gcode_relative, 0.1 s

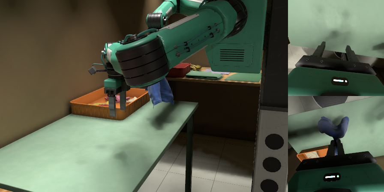R 415 -61 285, -1 8 -100, 1 100 8, 9. L 423 317 179, 0 0 -100, 0 -100 0, 70. Base. Camera -27 1189 489, 36 -90 -26, -93 -37 -1

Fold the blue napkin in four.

T1 G91 G1 X-1.9 Y0.9 Z0.8 A0.0 B0.0 C0.0 S7.1
T2 G91 G1 X-1.7 Y0.8 Z0.5
